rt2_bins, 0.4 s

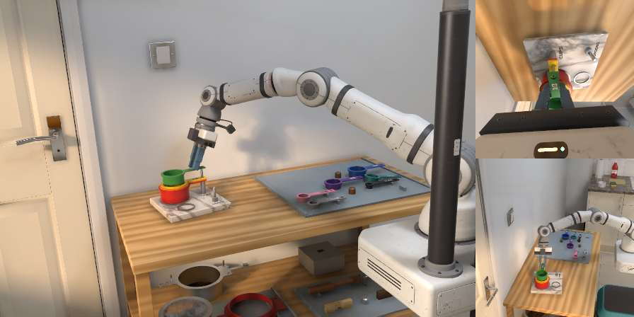R 656 484 122, -6 39 -92, -99 -14 0, 19. Base. Camera -833 854 571, 91 -32 -27, -34 -94 -6

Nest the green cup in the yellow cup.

0 128 128 114 128 128 128 229 128 128 128
